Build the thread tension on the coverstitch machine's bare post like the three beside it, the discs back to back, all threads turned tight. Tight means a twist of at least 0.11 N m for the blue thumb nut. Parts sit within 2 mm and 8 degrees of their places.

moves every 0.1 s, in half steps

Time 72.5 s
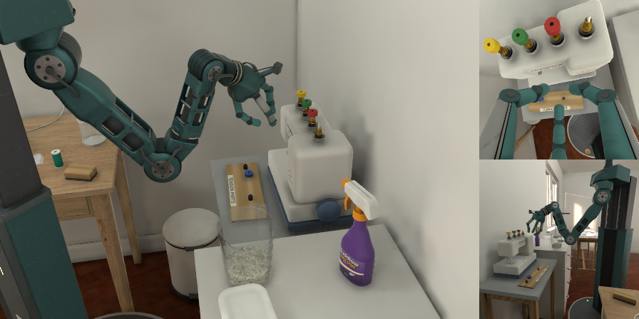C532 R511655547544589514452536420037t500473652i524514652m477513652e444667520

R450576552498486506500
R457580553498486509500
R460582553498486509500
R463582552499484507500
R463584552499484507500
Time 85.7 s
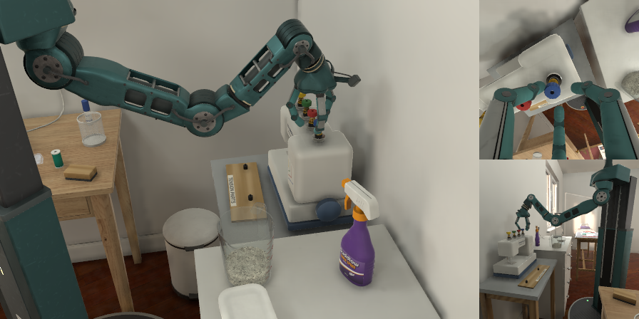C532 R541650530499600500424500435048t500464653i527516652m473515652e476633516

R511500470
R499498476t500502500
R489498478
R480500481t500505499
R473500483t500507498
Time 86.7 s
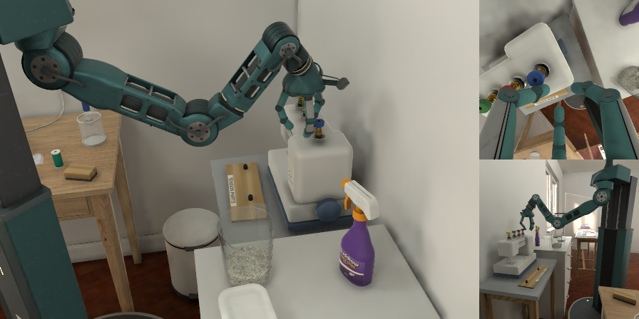C532 R534650528500600500424500435042t500474650i527516652m473515652e473638514

R516504528t500497501
R525502517t500494502
R531502510t500491503
R534502499t500490503
R535502485t500491503
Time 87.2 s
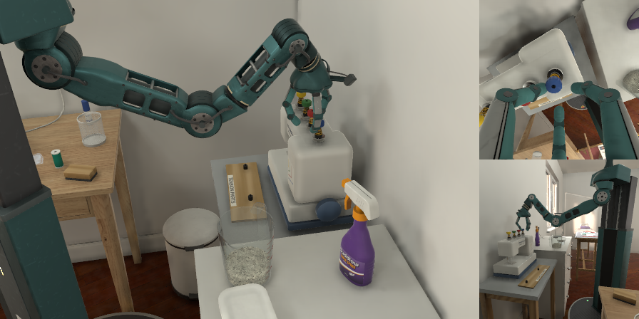C532 R539650532500600500425500434046t500468652i527516652m473515652e475634517

R526502472t500495502
R512500469
R499498473t500501500
R488498477
R480500481t500504499
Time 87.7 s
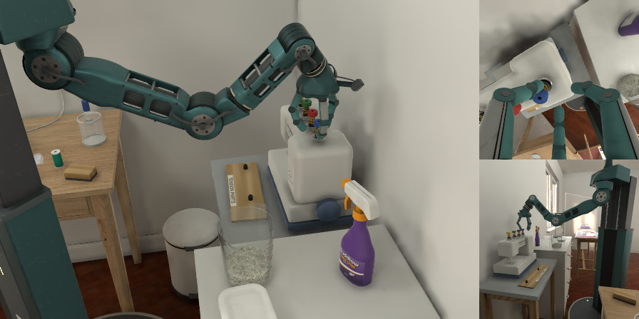C532 R541650524500600500424500435051t500461654i527516652m473515652e476633513

R471500484t500507498
R465500495t500509498
R461500513t500510498
R468500530
R484500539
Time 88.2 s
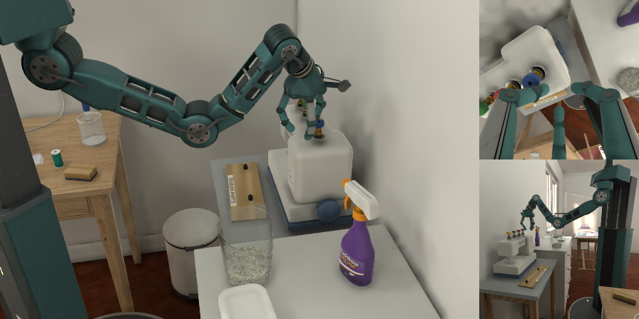C532 R534650525500600500424500435043t500473652i527516652m473515652e473638513

R505502535t500499500
R517502529t500497500
R523502519500500500500t500494501
R530502511t500490503
R536502501t500489503
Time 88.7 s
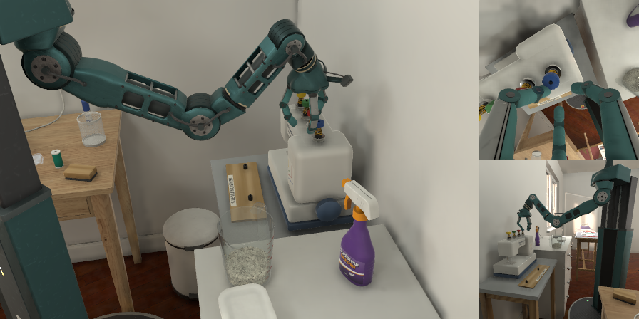C532 R537650532500600500425500434043t500473651i527516652m473515652e474636517

R537502486t500489503
R527502470t500494501
R514500467
R499498473t500501500
R486498479t500502500
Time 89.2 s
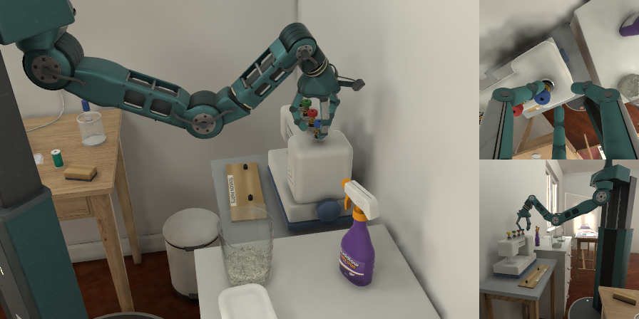C532 R542650525500600500424500435050t500463653i527516652m473515652e476632514

R478500482t500503500
R473502486t500506499
R466502498t500508498
R461500513t500509498
R468500530t500506499
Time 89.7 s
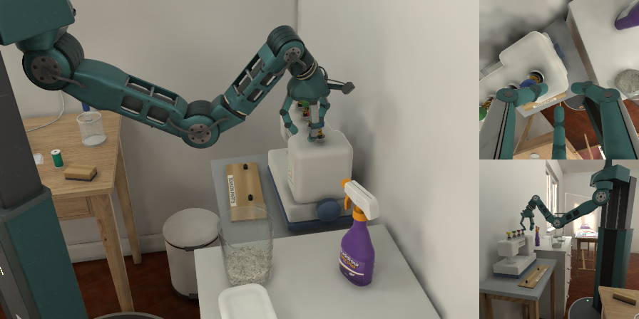C532 R535650523500600500423501436044t500472652i527516652m473515652e473637512

R484500539
R504502537t500499501
R517502529t500497501
R526502519t500494502
R532502511t500490502
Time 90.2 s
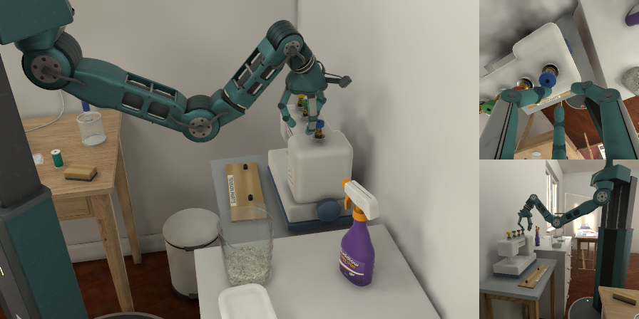C532 R536650531499600500425500434040t500477651i527516652m473515652e474637516

R536502501t500489503
R537502489t500490502
R524502486t500495501
Rt500499500
Rt500502499
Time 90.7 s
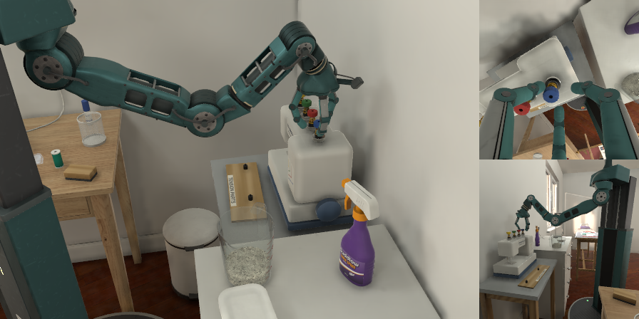C532 R542651529500600500424500435048t500465653i527516652m473515652e476633516

Rt500504499
hold
R502500501
R503500493t500503499
R505498481t500503500
